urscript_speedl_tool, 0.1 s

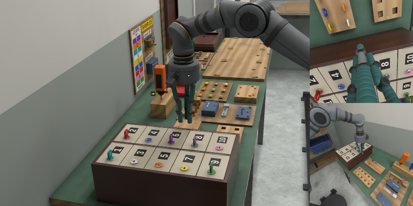R 67 588 1161, 0 100 -1, 98 0 21, 21. Base. Camera 755, -3 41 91, 100 6 0

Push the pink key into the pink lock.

speedl(in_tool([0.255, 0.005, 0.093, 0.00, 0.00, 0.00]), a=5)
rq_move(213)
set_base([0.000, 0.000, 0.00])
